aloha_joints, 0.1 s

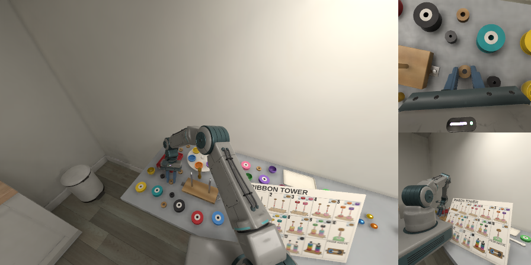R joints -25 66 23 72 -6 66 41, 450 384 16, -46 -2 -89, -3 100 0, 27. Torso joints 609. Base. Camera 8 162 779, 75 10 -65, 13 -99 0
[-0.437, 1.159, 0.408, 1.265, -0.100, 1.150, 0.716, 0.24, 0.609, 0.000, 0.000, 0.000]

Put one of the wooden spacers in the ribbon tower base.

[-0.434, 1.138, 0.411, 1.275, -0.099, 1.164, 0.712, 0.00, 0.609, 0.000, 0.000, 0.000]
